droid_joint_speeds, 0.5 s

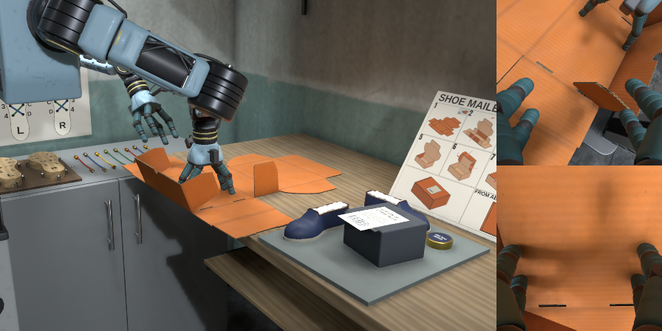R joints 61 25 -94 92 63 -76 69, 416 -59 885, 0 0 -100, 100 3 0, 112, tips 18 -66 131, 19 66 131, -19 66 131, -19 -66 131. L joints 33 72 -59 118 95 -46 68, 397 165 984, 13 -63 -77, -80 -52 30, 91, tips 19 53 131, 19 -53 131, -19 -53 131, -19 53 131. Torso joints 830. Base. Camera -213 -1201 1376, 53 79 -31, 84 -55 1

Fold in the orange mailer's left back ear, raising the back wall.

[-0.01, 0.11, -0.09, 0.31, -0.41, 0.06, 0.31, 0.10, 0.000, 0.000, 0.000, 0.000, 0.000, -0.003, 0.000, 0.000, 0.000, 0.000, 0.000, 0.000, 0.13, -0.37, -0.02, -0.79, 0.40, 0.06, 0.73, 0.19, 0.000, 0.000, 0.000, 0.000, 0.000, 0.000, 0.000, 0.000, 0.000, 0.000, 0.000, 0.000, -0.002, 0.000, 0.000, 0.000]
